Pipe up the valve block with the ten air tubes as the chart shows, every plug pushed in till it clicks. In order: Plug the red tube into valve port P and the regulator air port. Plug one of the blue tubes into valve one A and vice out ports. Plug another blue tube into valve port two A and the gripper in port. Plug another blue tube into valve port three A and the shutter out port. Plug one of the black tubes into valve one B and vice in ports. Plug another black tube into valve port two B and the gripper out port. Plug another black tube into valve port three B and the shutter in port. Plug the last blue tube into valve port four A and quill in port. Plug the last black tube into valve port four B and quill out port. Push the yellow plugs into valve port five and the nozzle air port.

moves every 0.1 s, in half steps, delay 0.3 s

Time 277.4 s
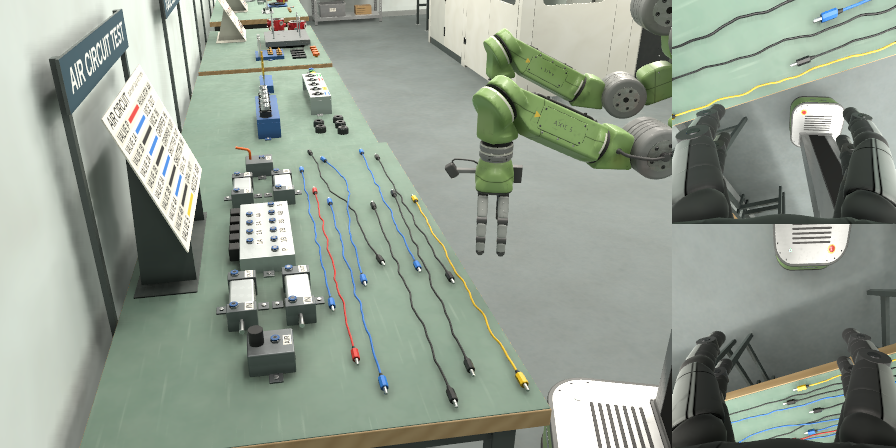C526 R595643645500600500479500402126t518426647i518574647m482574647r482426647e666608635 L567643531500600500521500598126t518574647i518426647m482426647r482574647e640605535

R502498500 L502498500
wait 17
R501500506502500500500 L502500500t500499500i500501500m500501500r500499500
R497502540516498501500t500506500i500494500m500494500r500506500 L500504498500504500500t500494500i500506500m500506500r500494500
R493502580530494502500t500512500i500489500m500489500r500511500 L500508498502508498500t500488500i500512500m500512500r500488500
R489496616546490502500t500511500i500489500m500489500r500511500 L498512498502512498500t500489500i500511500m500511500r500489500
R486486640557488502500t500509499i500490499m500490499r500510499 L496514497502514498500t500491500i500511500m500511500r500489500
R485470646563488501500t500506500i500489500m500489500r500511500 L496514497502516498500t500494500i500511500m500511500r500489500
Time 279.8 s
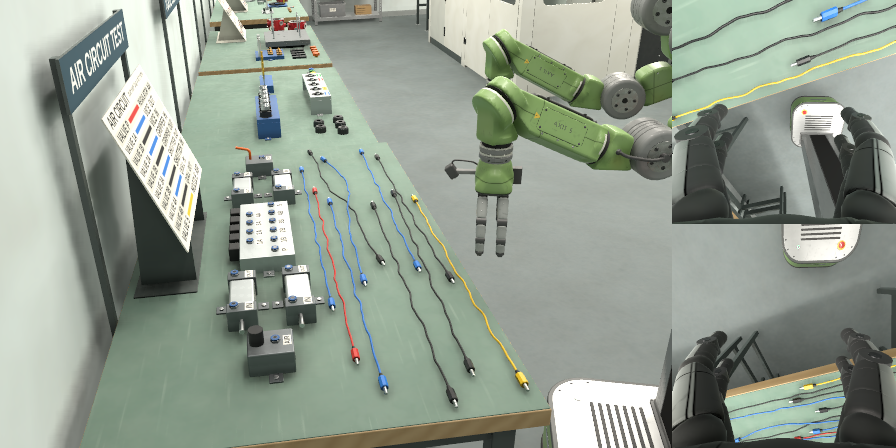C526 R594643651500600508480508402123t518430647i518570647m482570647r482430647e666608635 L567643530500600500523500597123t518570647i518430647m482430647r482569647e639605535

R484456641563486499500t500505500i500489500m500489500r500511500 L498516498502516498500t500495500i500511500m500511500r500489500
R482442633564484497500t500505500i500488500m500488500r500512500 L498514500504516499500t500495500i500511500m500511500r500489500
R481430625565484498500t500507500i500489497m500489497r500511497 L500512498504516499500t500493500i500511497m500511497r500489497
R477414616568482496500t500508500i500489492m500489492r500511492e493512507 L498512498504518499500t500492499i500511492m500511492r500489492
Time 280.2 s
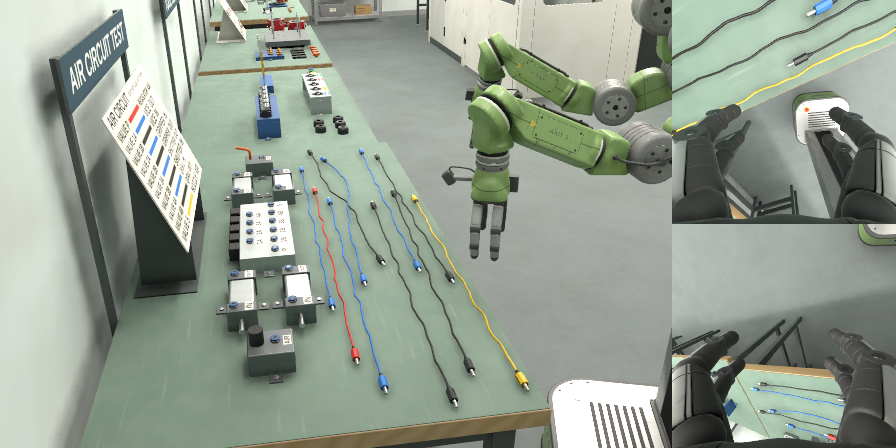C526 R591639682497589546488545412097t518442647i518555647m482555647r482445647e663613637 L566647530502600502534497594096t518557647i518445647m482445647r482555647e638607535

R474400609570480493500t500508500i500487486m500487486r500513486 L498512498504518499500t500492499i500512486m500512486r500488486
R469394592569478492500t500509497i500488487m500488487r500512487 L498512500504518499500t500491496i500512487m500512487r500488487e494500499
R467398569565478492500t500509493i500489492m500489492r500511492 L498510500502518500500t500491493i500511492m500511492r500489492e498494500
R466398551563476489500t500509490i500490497m500490497r500510497 L498508500502516500500t500491490i500511497m500511497r500489497
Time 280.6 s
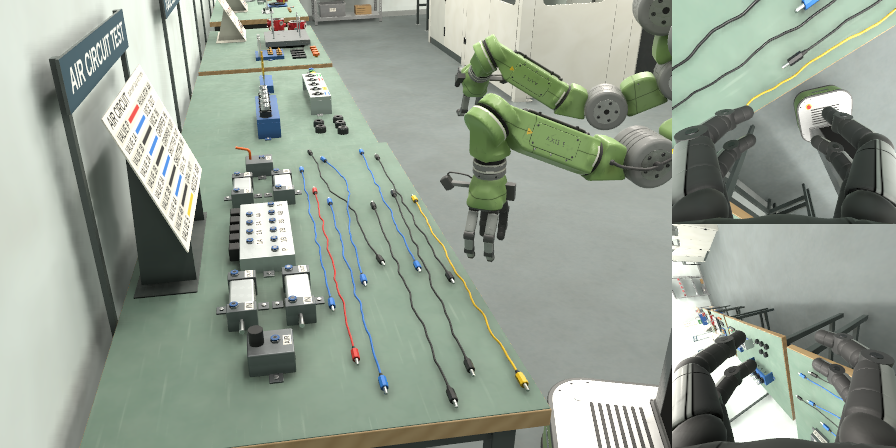C526 R585622709491559580500581441072t518451647i518539641m482539641r482461641e659616639 L565650530504600505546494589072t518548646i518461641m482461641r482539641e636609534

R461396536561476487500t500511487i500490499m500490499r500510499 L500508500504516501500t500488488i500510499m500510499r500490499
R452392520564474485500t500511491i500495500m500495500r500505500 L500506500504518501500t500490492i500506500m500506500r500494500
R444392504566470484500t500508495i500495500m500495500r500505500 L500508500504518501500t500492496i500505500m500505500r500495500
R443402488562470481500t500506499i500496500m500496500r500504500 L498508500504518501500t500494499e496498499
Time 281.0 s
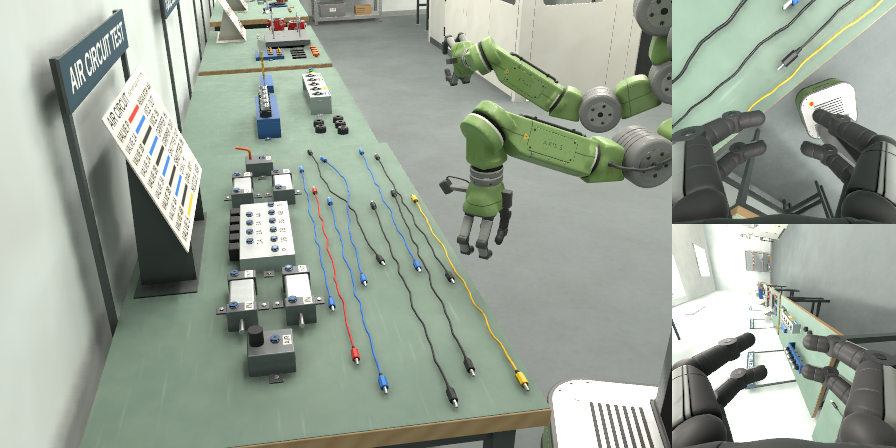C526 R577599724480519596514598484045t518464638i518525631m482525631r482475631e657618641 L564652530505600507557492582045t518536637i518475631m482475631r482525631e636609534

R442414473559470480500t500505500i500497500m500497500r500503500 L498506502504518501500t500495500e496494499
R442428461555470480500t500507500 L500504502504516501500t500493500
R442440453553470477500t500503499i500497499m500497499r500503499 L502504502504516501500t500497499i500503499m500503499r500497499
R439452442553470477500t500506497i500491496m500491496r500509496 L500502502504518503500t500494497i500509496m500509496r500491496
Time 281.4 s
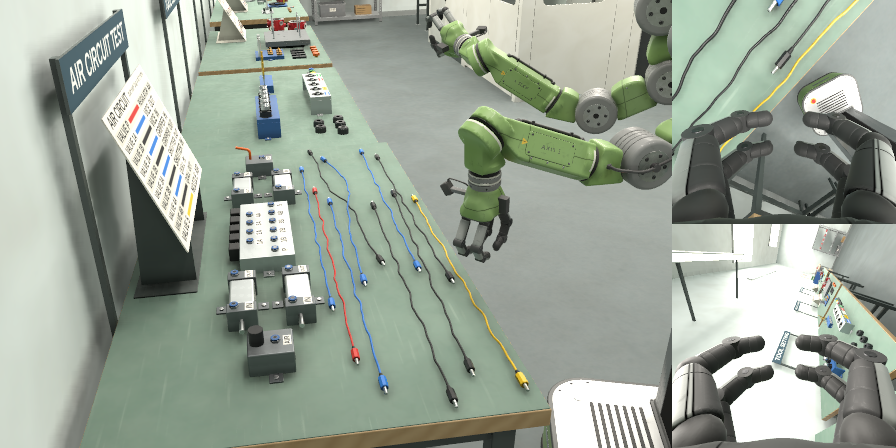C526 R566579724463484592524594526030t518474631i518519631m482519631r482481631e656619642 L564654530506599509566490574029t518526631i518481631m482481631r482519631e635609533

R437464432553468475500t500501500i500499500m500499500r500501500 L500502502504518503500t500500499i500501500m500501500r500499500
R436478417554466469500t500502501i500503501m500503501r500497501e499504504 L500502502506518503500t500498501i500497501m500497501r500503501e498496498
R434492406555464465500 L502502502506520503500
R442508406553464465500 L502502502504518503500
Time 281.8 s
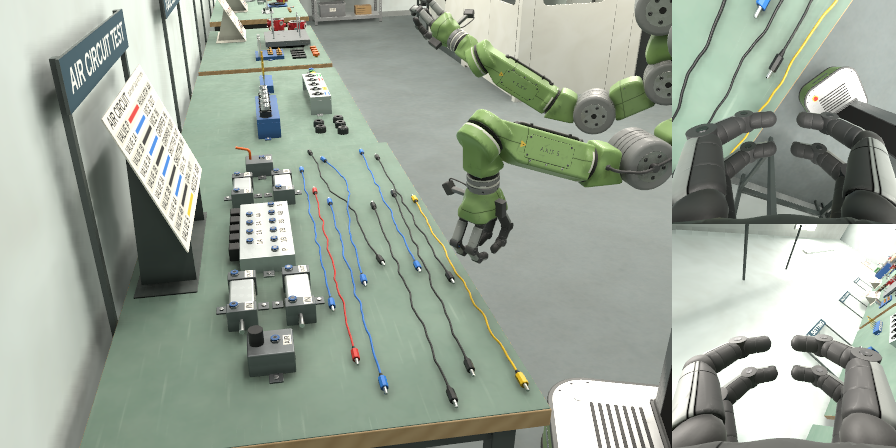C526 R550564712439458567528568568016t518481629i518513629m482513629r482487629e655620643 L563655531506599511577488563016t518518629i518486629m482486629r482514629e634609533

R452522410549466466500e506472499 L501500504504518503500
R460536409547468466500 L501498504504518503500
R463552412545468464500 L501500504504518503500
R471564415544468461500 L501500506504518503500
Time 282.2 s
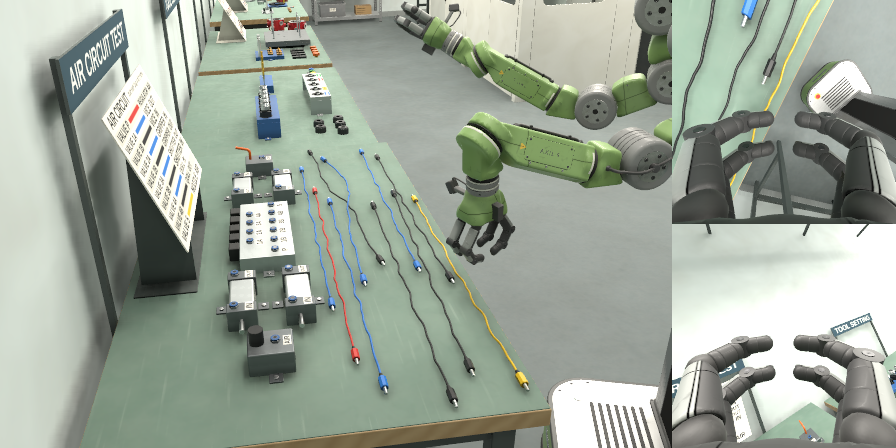C526 R536564692416457532520529593019t518482631i518518630m482518630r482482630e656617643 L563656531506599513585488552020t518518631i518482630m482482630r482518630e634609533

R480574419544468459500e502490500 L499498506504518503500e498492500
R492590421547468456500 L501496504506518503500
R501604427548466452500 L503498505506520503500
R513610439546468451500 L501498506503520505500
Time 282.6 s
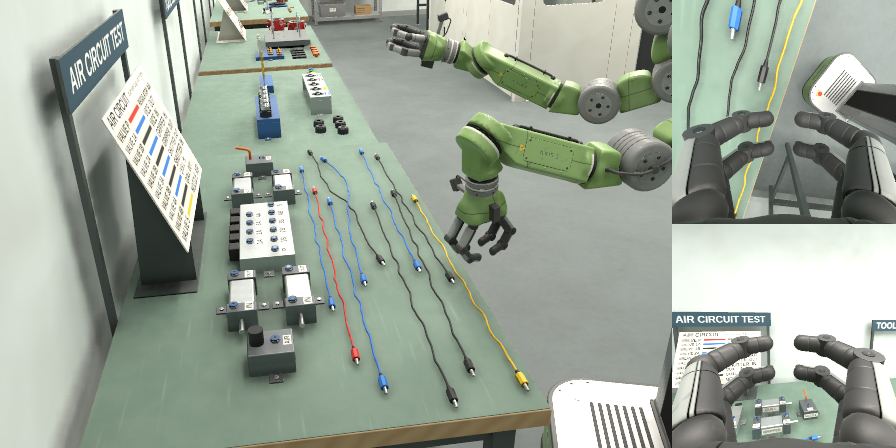C526 R528576673403476500502494600020t518482631i518518630m482518630r482482630e657613643 L563656533506599515591488539020t518518631i518482630m482482630r482518630e634610533

R523608453543470453500 L501498506503518505500
R534606468541474453500 L501498506504516503500
R544606480539474452500 L501498504504518503500
R554604492539476452500 L501496504503518505500
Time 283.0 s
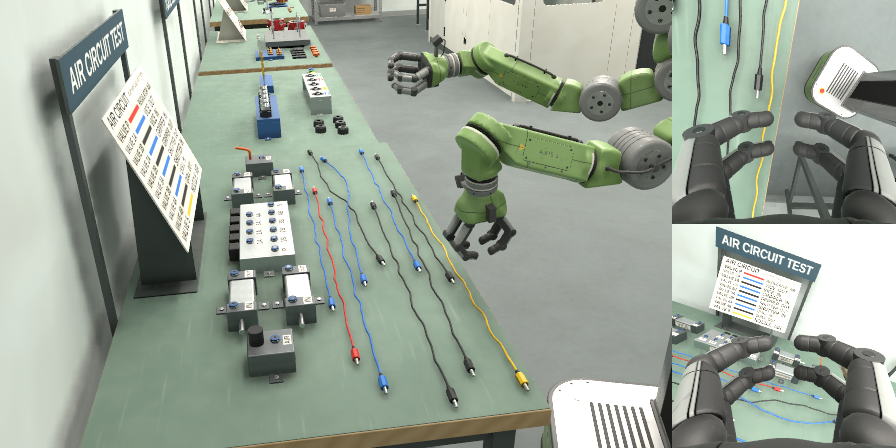C526 R529600658404513476473465590020t518482631i518518630m482518630r482482630e658612643 L562656534506598517596490525020t518518631i518482630m482482630r482518630e634609533

R563600501539478452500 L501496504503518505500
R571594513540478450500 L503498505504518503500
R579588525538478448500 L503498505506516503500
R587580534538480448500e491502502 L501498506505516505500e500498500
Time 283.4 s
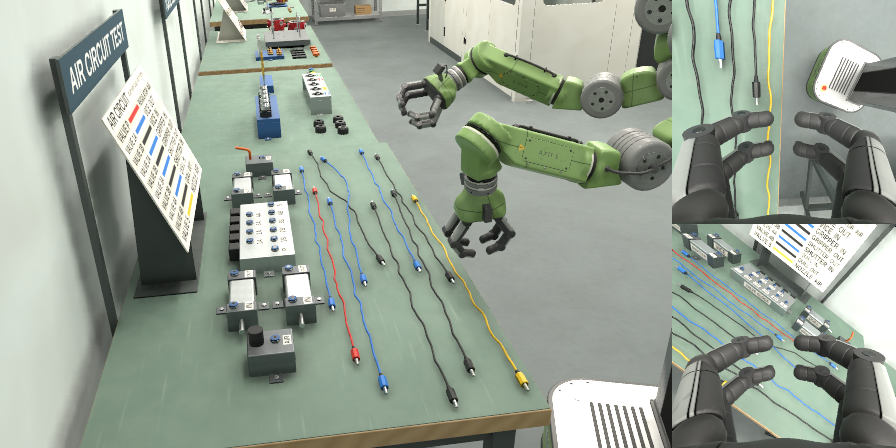C526 R539624654420551470445454570020t518482631i518518630m482518630r482482630e659609643 L562655535506598519599492512020t518518631i518482630m482482630r482518630e634609533

R592570543538482448500e493508503 L501498506503518505500
R596558552540482448500e494498501 L501498504503518505500
R599546559540484448500e496492501 L501498504503518505500
R604532566538484448500e494496501 L501498504503518505500
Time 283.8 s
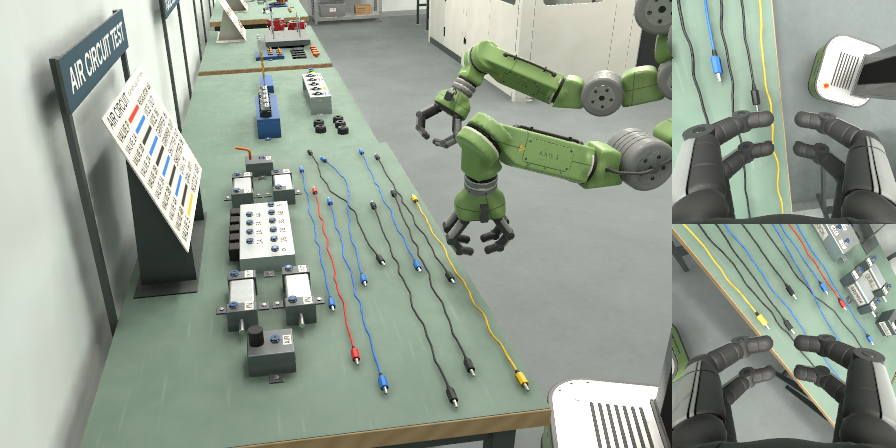C526 R557643660448583480421462547020t518482631i518518630m482518630r482482630e659608643 L562655536505598521600495499020t518518631i518482630m482482630r482518630e634609533

R603518568538486448500e493498503 L501496504503516505500
R586506561533488455500 L501498504504514503500
R566498549525490464500 L501498504504510503500
R538496527514496478500 L502498502502506502500
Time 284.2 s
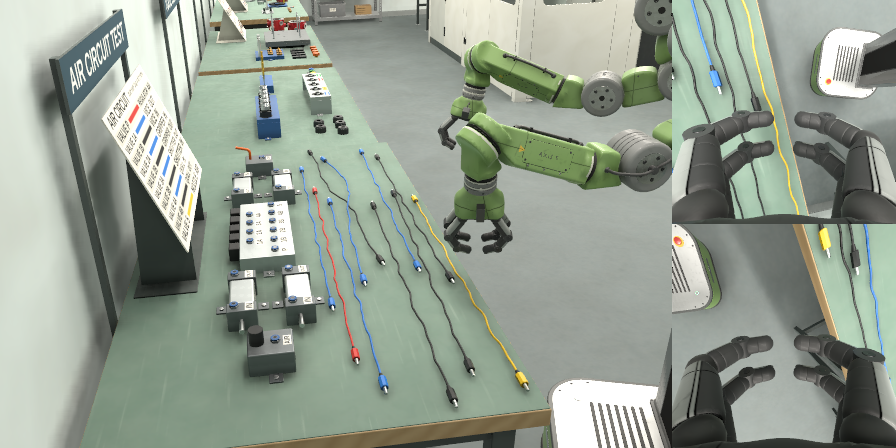C526 R579653675483599502406483528020t518482631i518518630m482518630r482482630e659608643 L562655537505597523599498485020t518518631i518482630m482482630r482518630e634610533

R515496509
R504498501503500496500
hold
hold
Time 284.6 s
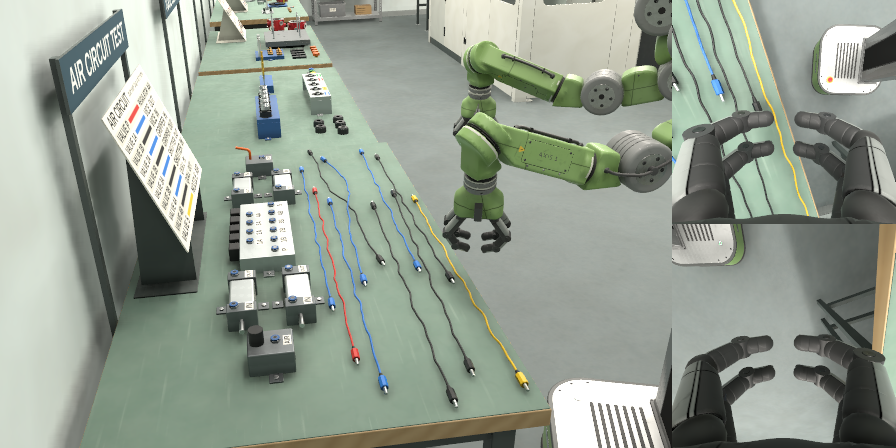C526 R591653684503599516402500522020t518482631i518518630m482518630r482482630e658608643 L562655538505597524598500478020t518518631i518482630m482482630r482518630e633610533

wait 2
L504498499
R504500499
hold
L502498500
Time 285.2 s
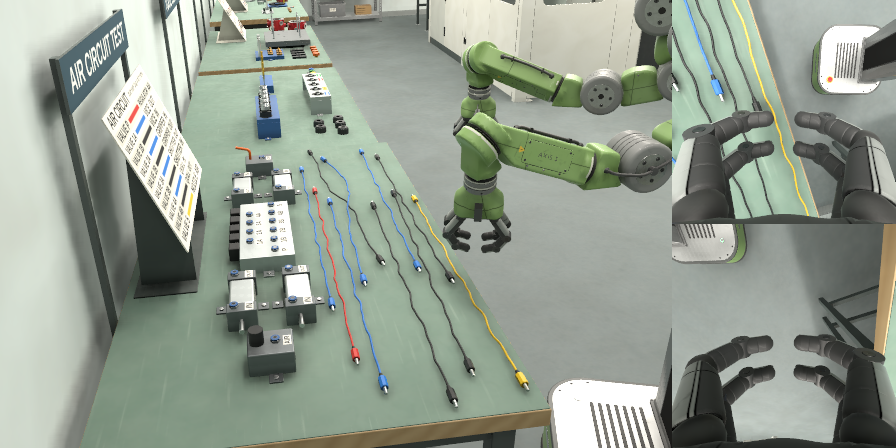C526 R591653684504598517402500522020t518482631i518518630m482518630r482482630e658607643 L562655538505597524598500478020t518518631i518482630m482482630r482518630e633610533

hold
hold
R502494500 L502494500
R502482500e500486500 L502482500e498480500
R502470498e500474500 L502470498e498468500
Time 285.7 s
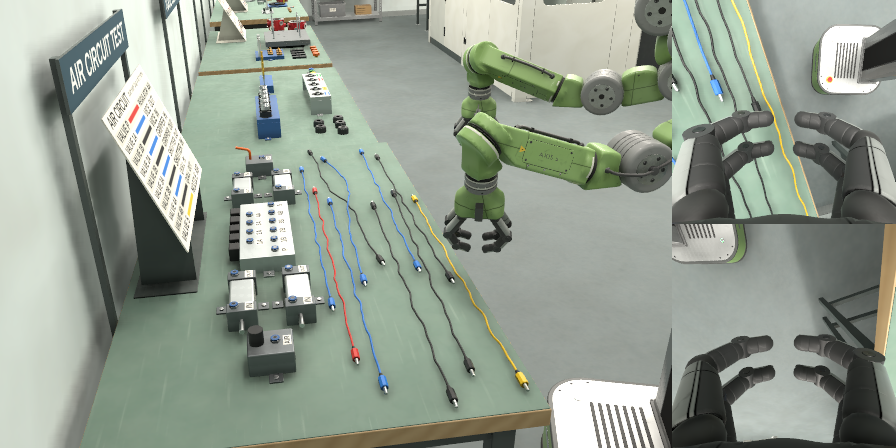C526 R592653684504598517402500522020t518482631i518518630m482518630r482482630e658608643 L562655538505597524598500479020t518518631i518482630m482482630r482518630e634610533

R502470498e500470500 L502470498e498468500
R502482498e500482500 L502482500e498482500
hold
L502498500
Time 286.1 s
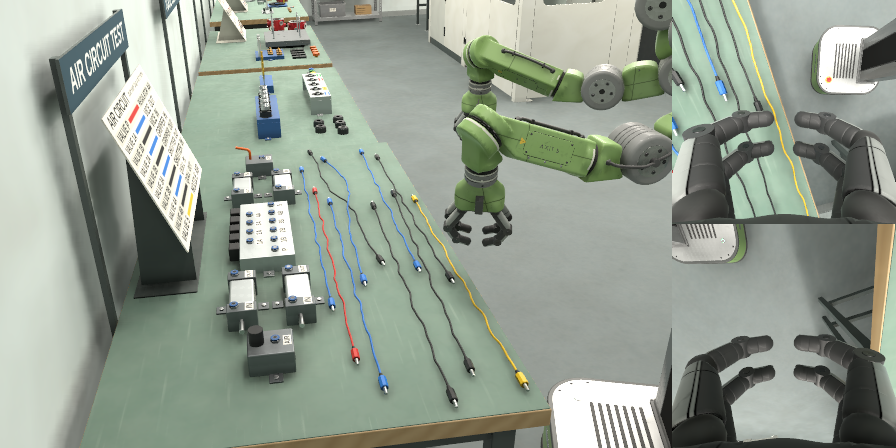C526 R592648684504598517402500522020t518482631i518518630m482518630r482482630e658604643 L562650538505597524598500478020t518518631i518482630m482482630r482518630e634607533

hold
R502498500
hold
B502500501
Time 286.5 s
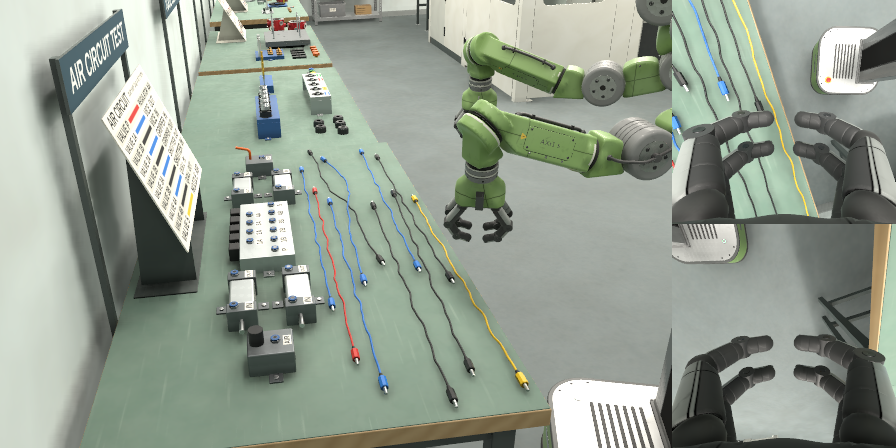C526 R592647683504598517402500522020t518482631i518518630m482518630r482482630e658602643 L562649538505597524598500478020t518518631i518482630m482482630r482518630e634604533

B507499504
B515497509
B523496513
B531495517
B537495520
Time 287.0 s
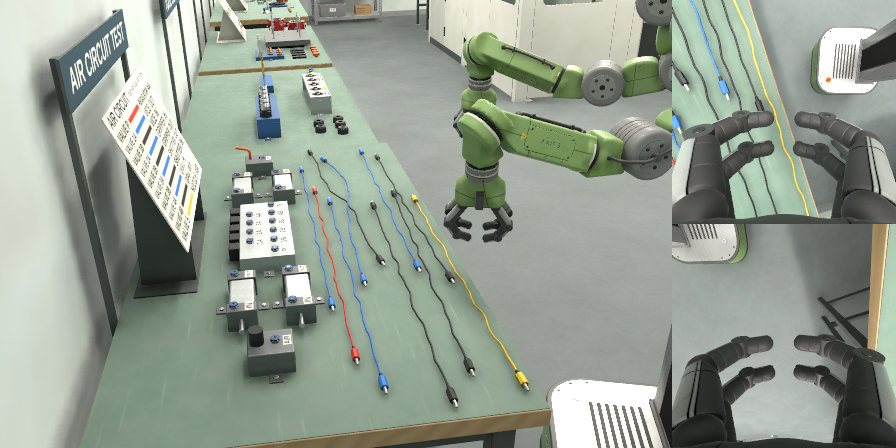C526 R591647683504598517402500522020t518482631i518518630m482518630r482482630e657602643 L562649538505597524598500479020t518518631i518482630m482482630r482518630e633604533

B542494524
B547493526
B551492529
B554493531
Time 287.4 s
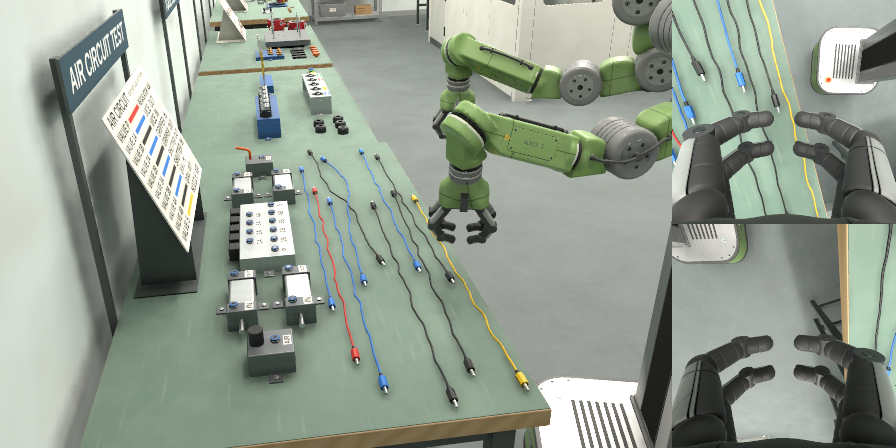C526 R574647683503598517401500516020t518482631i518518630m482518630r482482630e642602646 L552649536504597524599500484020t518518631i518482630m482482630r482518630e623604535

B556493532
B557492532
B557492532
B556492532
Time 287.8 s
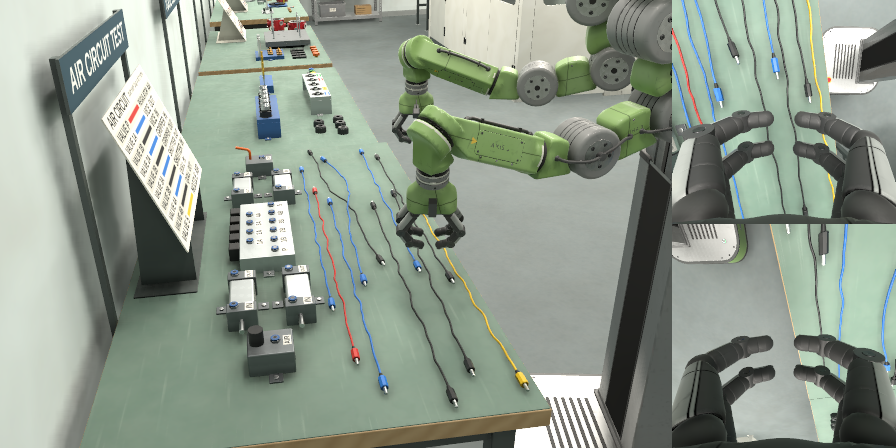C526 R548647681502598518400500509020t518482631i518518630m482518630r482482630e616602649 L538649532502597524600500491020t518518631i518482630m482482630r482518630e607604536

B554492531
B551492529
B547493526
B542494523
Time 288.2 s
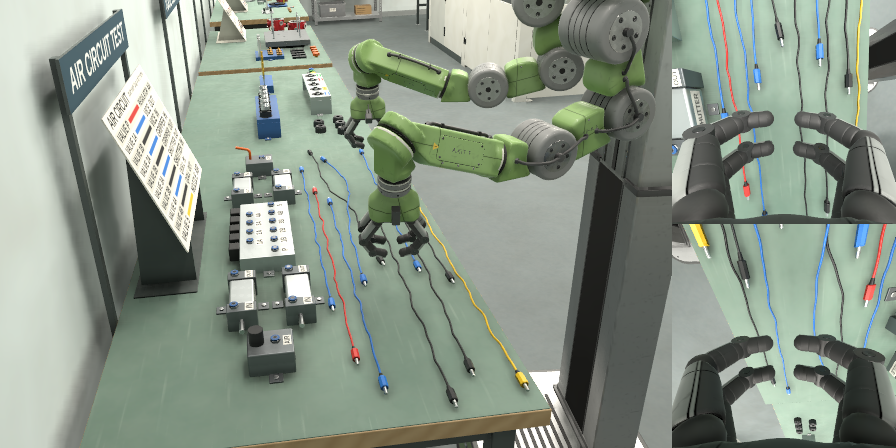C526 R511647674500598518400501498020t518482631i518518630m482518630r482482630e586602649 L517649525499597524600500502020t518518631i518482630m482482630r482518630e588604537

B536495520
B530495517
B523496513
B515498509
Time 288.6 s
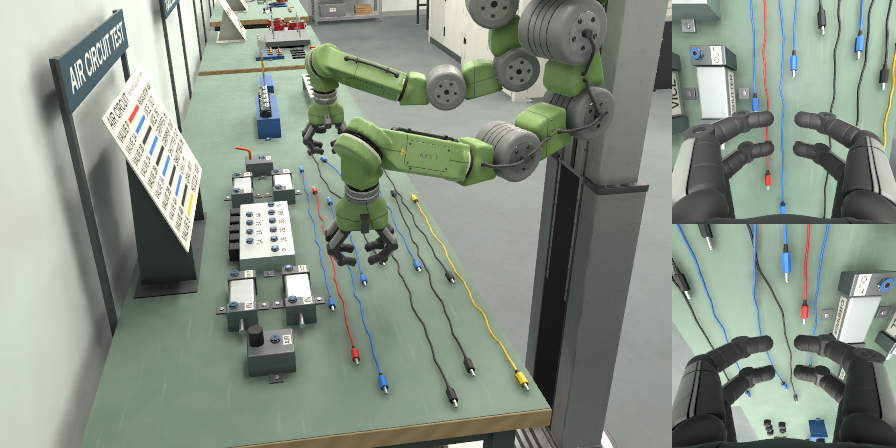C526 R485647666499598518400501490020t518482631i518518630m482518630r482482630e561602648 L502649518498597524599500510020t518518631i518482630m482482630r482518630e572604536

B508499505
hold
hold
hold
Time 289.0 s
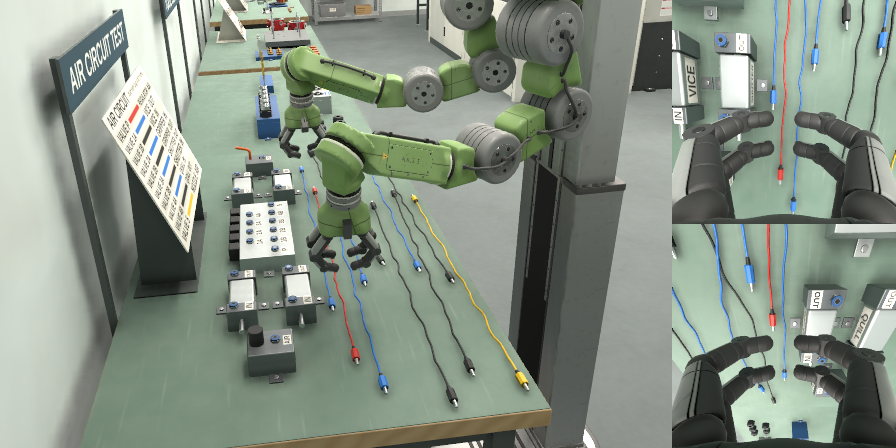C526 R472647661498598518401501486020t518482631i518518630m482518630r482482630e549602646 L495649515497597524599500514020t518518631i518482630m482482630r482518630e565604535

hold
hold
R500504502498490500500 L499502494498500500500
R503506505498478498500 L504504489494500499500
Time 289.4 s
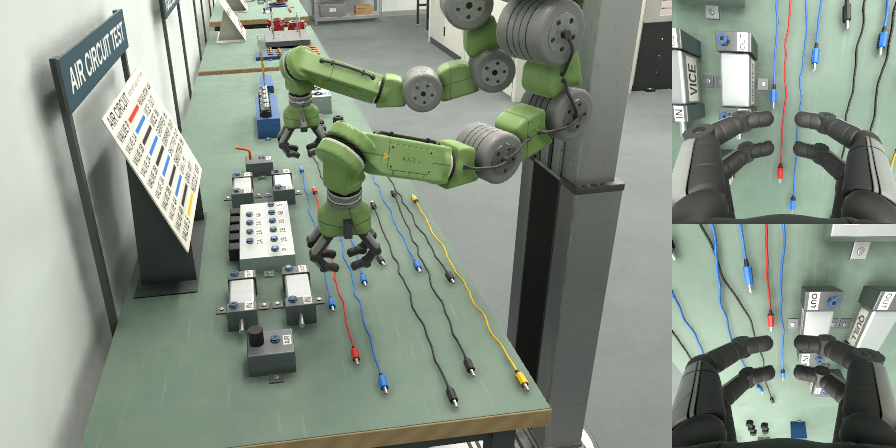C526 R471647661498598518401500486020t518482631i518518630m482518630r482482630e548602646 L495649514496597524599500515020t518518631i518482630m482482630r482518630e564604535

R506510509498466498500 L506506477488500500500
R506514511497456495500 L508512467482500499500
R506518509495450495500 L508516457478500496500
R502518509495450495500 L507520452474500495500
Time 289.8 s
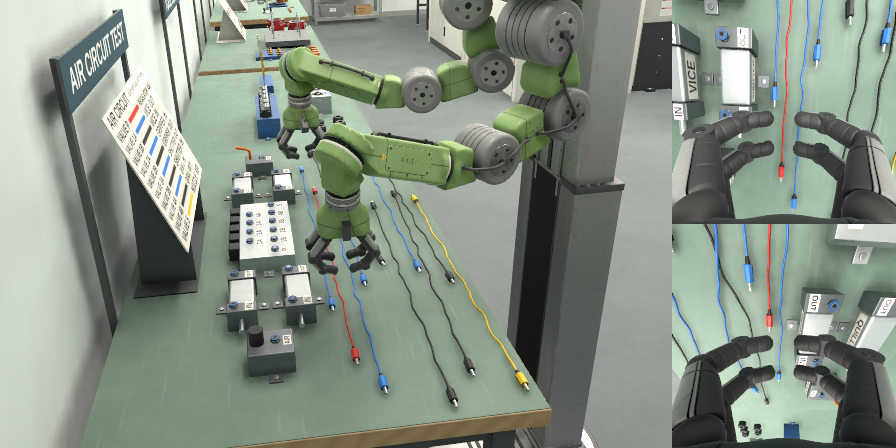C526 R471648661497599517402501478020t518482631i518518630m482518630r482482630e548603646 L495650513497597522599500515020t518518631i518482630m482482630r482518630e564605535

R502518509497450495500 L505520448472500497500
R505516507497450495500 L507520448474500497500
R507518505497450495500 L509520449474500497500
R507518505495450495500 L509522451472500497500
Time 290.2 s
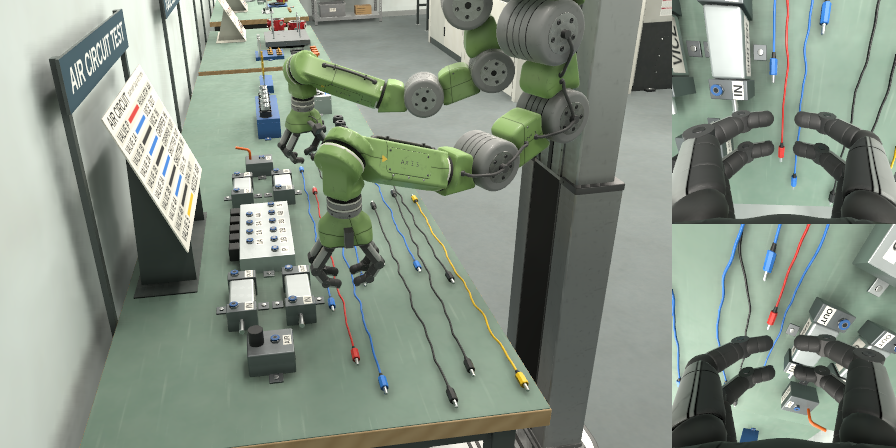C526 R472652663496599512416503446020t518482631i518518630m482518630r482482630e549606647 L496653503499600508599500515020t518518631i518482630m482482630r482518630e563608534

R507518505495450495500 L508520457474500497500
R507518505497450495500 L508518459476500498500
R506518503497450495500 L505518460476500498500
R506518501495450495500 L505520462478500498500
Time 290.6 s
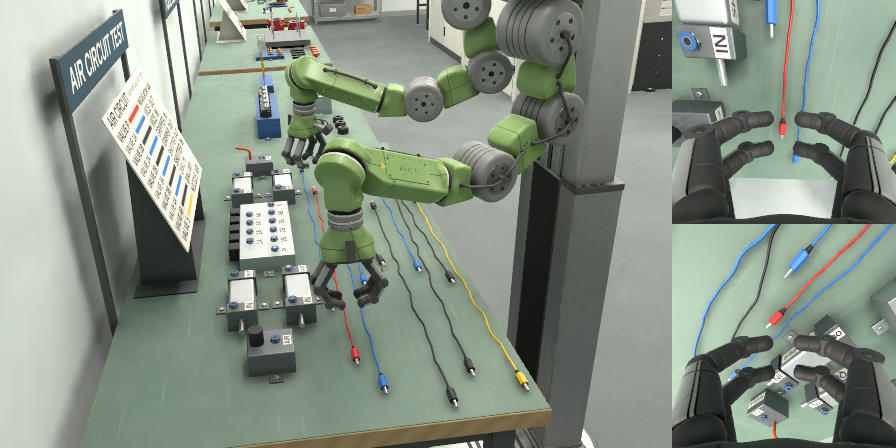C526 R472656664496600508442504418020t518482631i518518630m482518630r482482630e550609648 L498658492502599489599500515020t518518631i518482630m482482630r482518630e563614534

R508520501495450495500 L507518465480500498500
R508518501496452497500 L506514469482500499500
R508516501498462498500 L506510479486500499500
R506512501498472498500 L504506489492500501500
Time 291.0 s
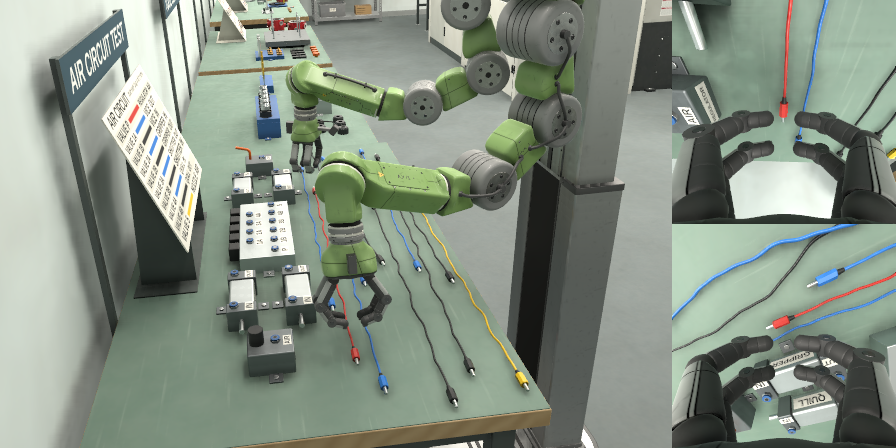C526 R473660664497600504473503404020t518482631i518518630m482518630r482482630e549612649 L499662484504597474599500515020t518518631i518482630m482482630r482518630e563618535

R504504501498486498500 L503502496496500499500
hold
R502498500500500500500
L502500500
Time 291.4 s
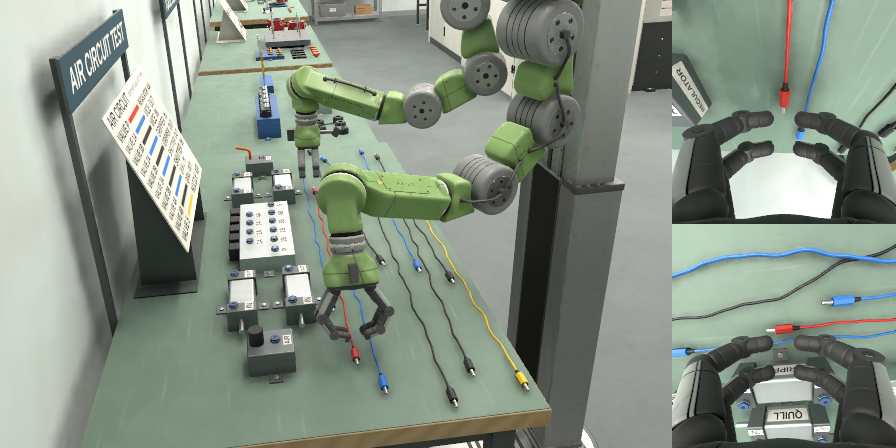C526 R474664665500600500507500400020t518482631i518518630m482518630r482482630e549614649 L500665477505593464599500515020t518518631i518482630m482482630r482518630e564620535

hold
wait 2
R508506499500498502500t500505500i500495500m500495500r500505500
R516514499500494502500t500506500e514518499 Le498498500
R516526499500494500500i500495500m500495500r500505500e509512498 Le498506500
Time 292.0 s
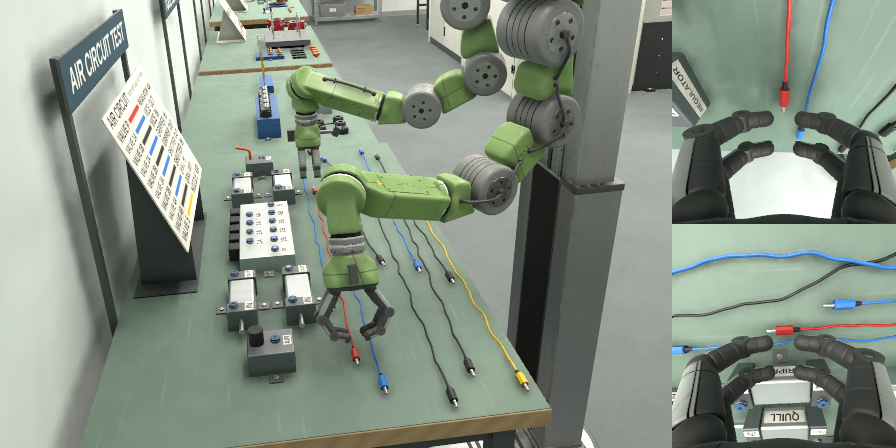C526 R475664665500600500508500400020t518482631i518518630m482518630r482482630e549614649 L500665477506593463599500515020t518518631i518482630m482482630r482518630e564620535

R512536500500496500500t500503500i500495500m500495500r500505500
R508540501t500499499i500498499m500498499r500502499
R504540501t500506496i500490494m500490494r500510494
R500530500t500500499i500499500m500499500r500501500
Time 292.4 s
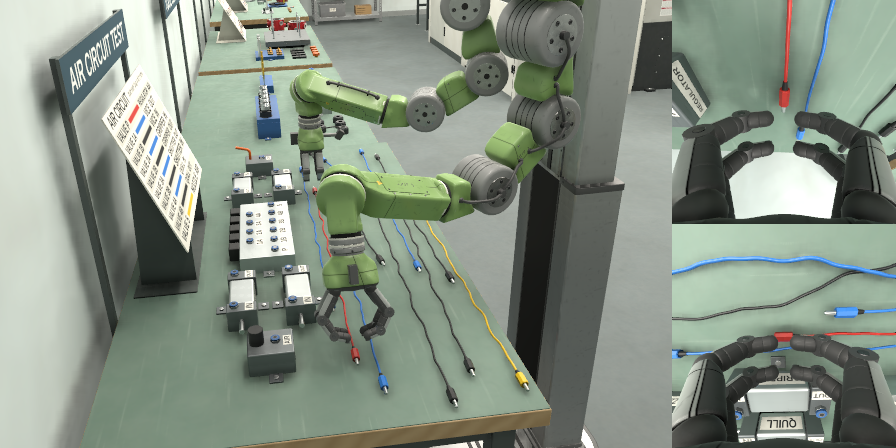C526 R477667664500600500511500401010t518488631i518513630m482513630r482487630e552616649 L500665477506593463599500515020t518518631i518482630m482482630r482518630e564621535

R502520500t500504498i500493497m500493497r500507497
Rt500499502i500503503m500503503r500497503
R504502501t500501500i500498499m500497499r500503499
R514498503t500499502i500504503m500503502r500497502
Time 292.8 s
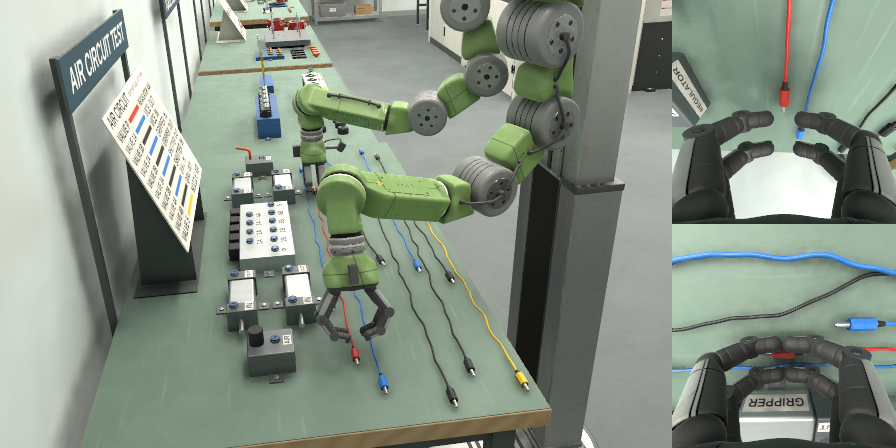C526 R477675665500600500512500401000t518491628i518507627m482507627r482493628e553618649 L500665477506593463599500515020t518518631i518482630m482482630r482518630e563621535

R524498502i500503502
R528498503
R528500503
R518500501
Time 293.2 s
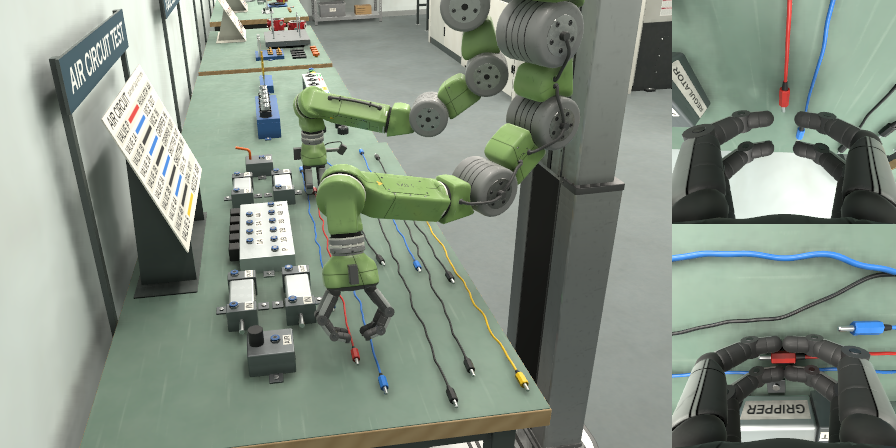C526 R478677665500600500512500401000t518491629i518507629m482507629r482493629e554619649 L500665477506593463599500515020t518518631i518482630m482482630r482518630e563621535

R506498501
R500488500
R498474500t500499500i500501500m500501500r500499500
R496460499500506500500e492496501 Le500498500
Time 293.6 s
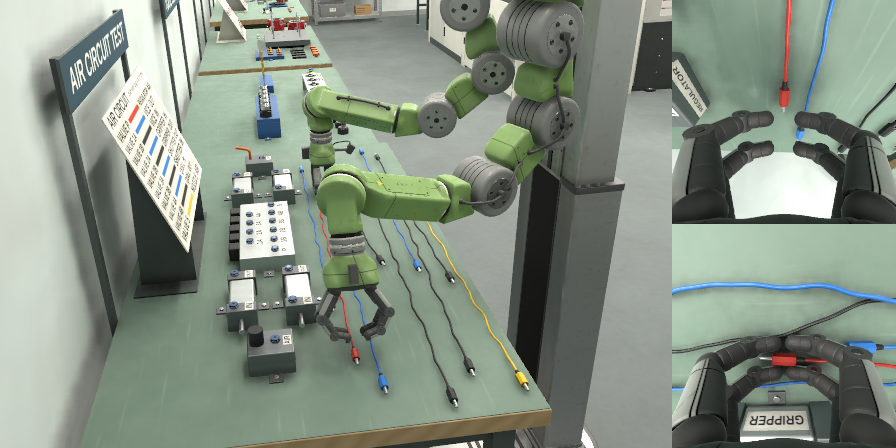C526 R483677665499600500512500401003t518490630i518510631m482510630r482490630e559620648 L500665477506593463599500515020t518518631i518482630m482482630r482518630e563621535

R496450501502514502500t500497500i500503500m500503500r500497500
R492460501505528507500
R492478501506540509500t500498500i500503500m500503500r500497500
R492488501508546510500t500497500i500503500m500503500r500497500
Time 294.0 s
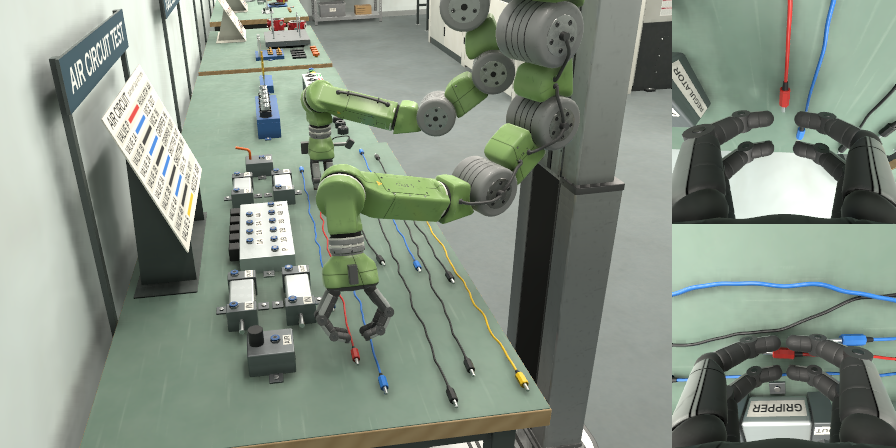C526 R483673665499600500512500401004t518490630i518510631m482510630r482490630e558619648 L500665477506593463599500515020t518518631i518482630m482482630r482518630e563621535

R492490501508546510500t500498500
R492490501508546510500t500496500i500504500m500504500r500496500
R494490501508548510500t500498500i500502500m500502500r500498500
R498494502508548512500t500497500i500503500m500503500r500497500
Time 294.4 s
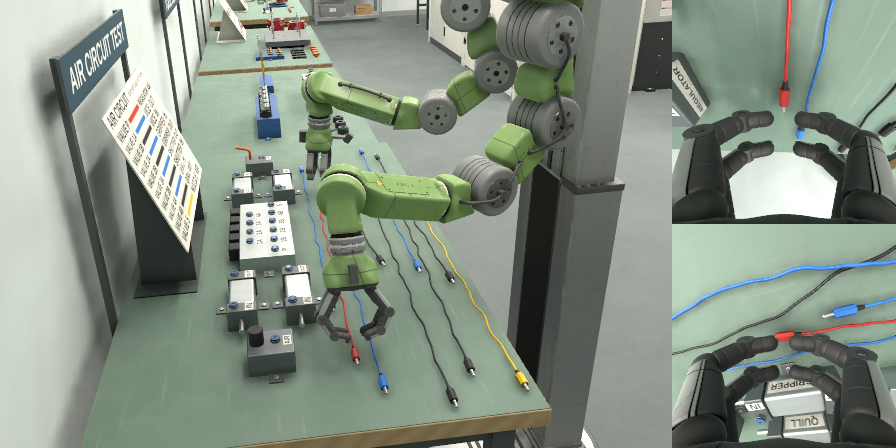C526 R481666665495600505488504401010t518487630i518513631m482513630r482487630e559617647 L500665477506593463599500515020t518518631i518482630m482482630r482518630e563621535

R501498504508546512500
R505498505506546509500t500499500
R507500505506546509500
R507502505508546510500
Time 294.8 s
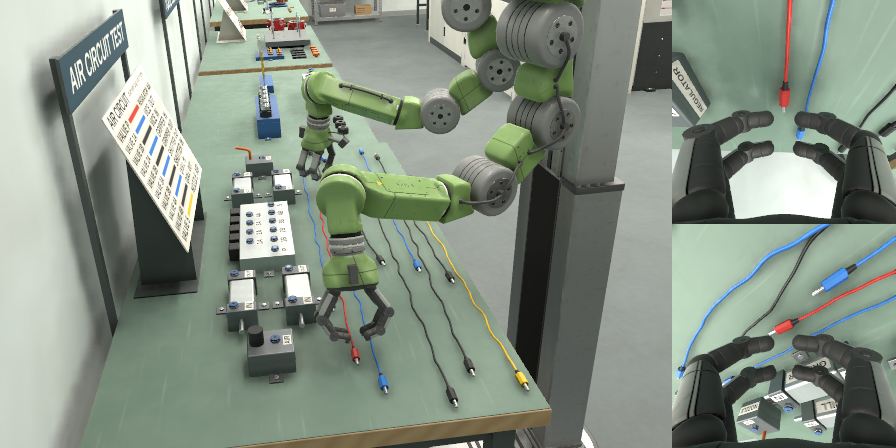C526 R479664666490598515450508414018t518483630i518517631m482517630r482483630e560617646 L500665477506593463599500515020t518518631i518482630m482482630r482518630e563621535

R508500503508546512500
R508500503508546512500
R509502504508546510500
R509502504508548510500
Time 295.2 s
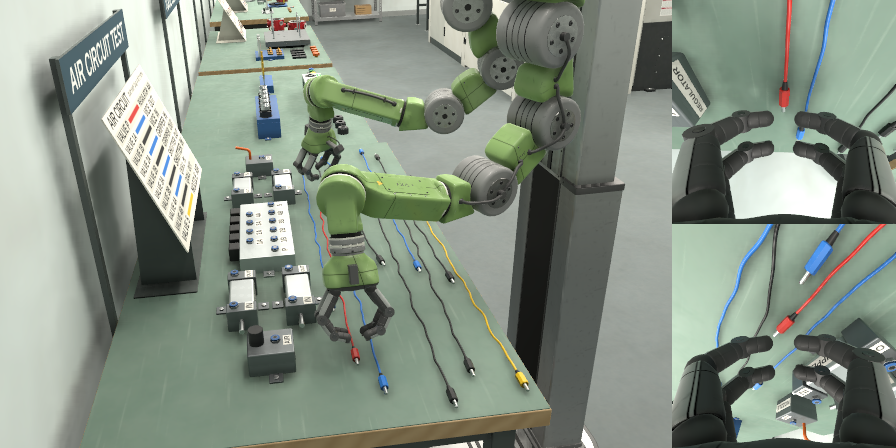C526 R480664667490597524423507437020t518482630i518518631m482518630r482482630e562616646 L500665477506593463599500515020t518518631i518482630m482482630r482518630e563621535

R508500501508546510500
R506500501507536507500
R504500501505524505500
R504500501502512502500
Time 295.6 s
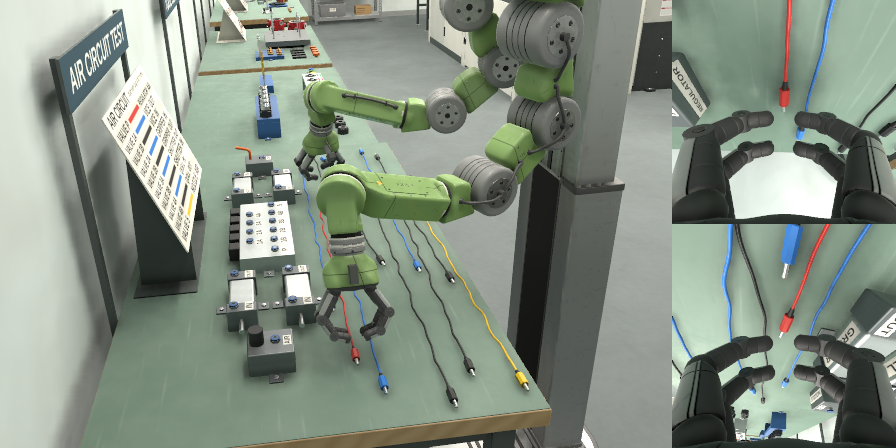C526 R481665668492594533405503468020t518482630i518518631m482518630r482482630e562616645 L500665477506593463599500515020t518518631i518482630m482482630r482518630e563621535

hold
hold
hold
hold
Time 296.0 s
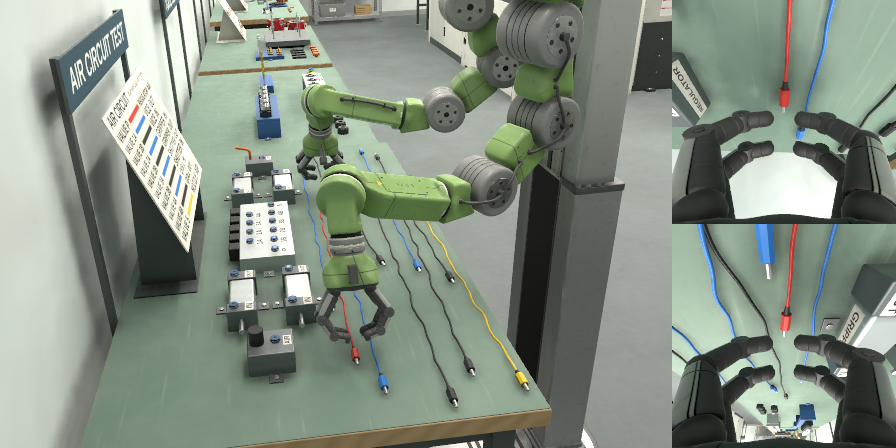C526 R482665668496593538401500488020t518482630i518518631m482518630r482482630e561615645 L500665477506593463599500515020t518518631i518482630m482482630r482518630e563621535

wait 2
R502500500508502501500 L502500502492500501500
R502502498518504503500 L502502502484500499500
R501506496526504503500 L501506504474502497500
R500510498534506502500 L501506504466502496500
R499510496538506503500 L501510506460502495500
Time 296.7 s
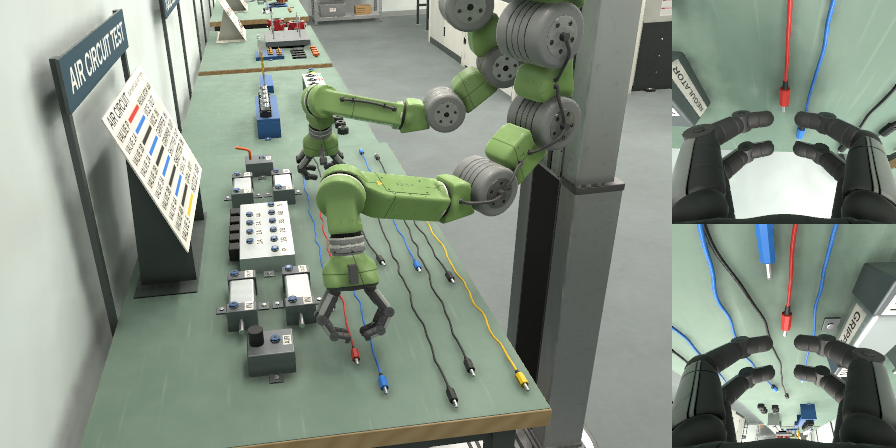C526 R482665668496592540401500488020t518482630i518518631m482518630r482482630e562615645 L500665477506592461599500515020t518518631i518482630m482482630r482518630e564621536

R499510496538506503500 L501510506460502497500
R501510496538506503500 L501510508462502497500
R501512494536506503500 L501512508464502497500
R501514494530504503500 L501514506468502496500
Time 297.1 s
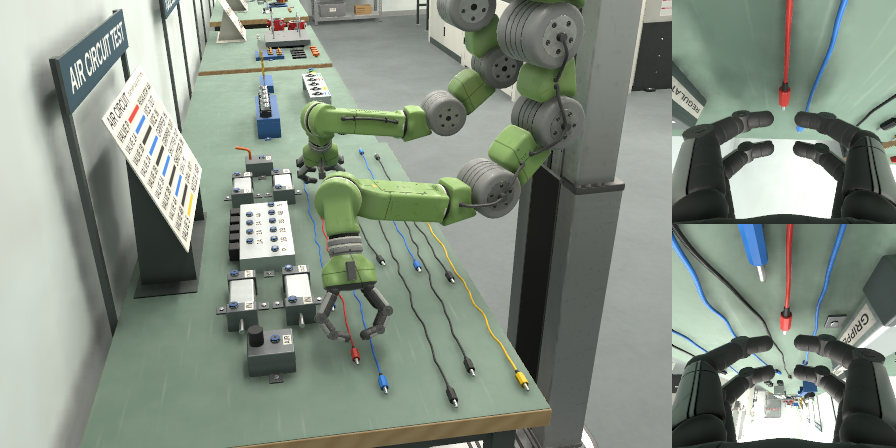C526 R482666668496580560400501493020t518482630i518518631m482518630r482482630e560617643 L500667477508580441599500514020t518518631i518482630m482482630r482518630e567624540

R501518496522502502500 L501518504476502498500
R502518500512502500500 L502518502
R502516500 L502516500
R502514500 L502512500500500500500
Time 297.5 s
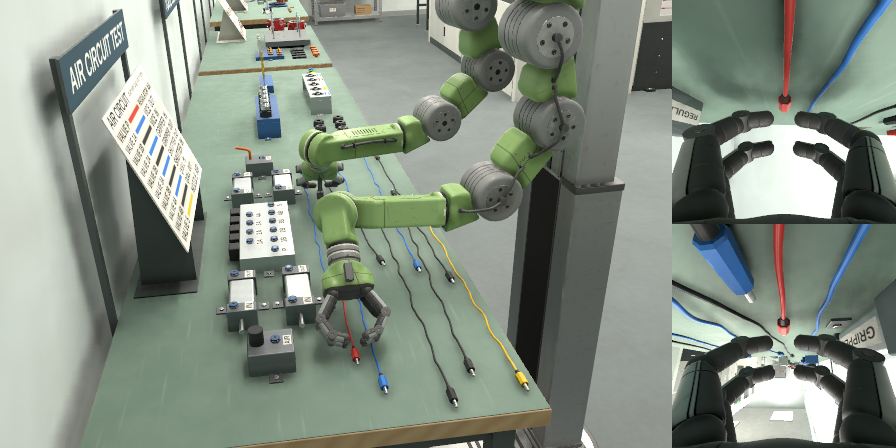C526 R481669667497561579400500497020t518482630i518518631m482518630r482482630e556619640 L499669478510562422599500513020t518518631i518482630m482482630r482518630e569627543

R504512501 L504508501
L502504500
Lt500501500
hold
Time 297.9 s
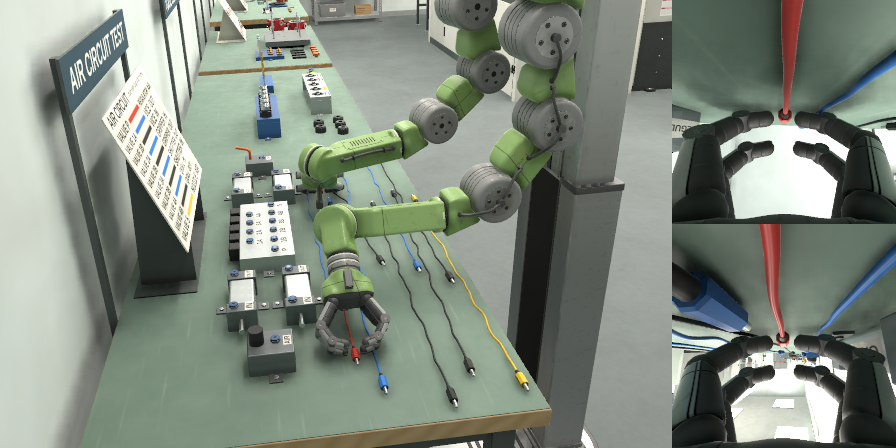C526 R481672667498557582400500498020t518482630i518518631m482518630r482482630e554620639 L499672478510558419599500512020t518518631i518482630m482482630r482518630e569628544

hold
R502502500 L504504501
R502504500t500500501
R502506500 L504506503
L502508502
hold
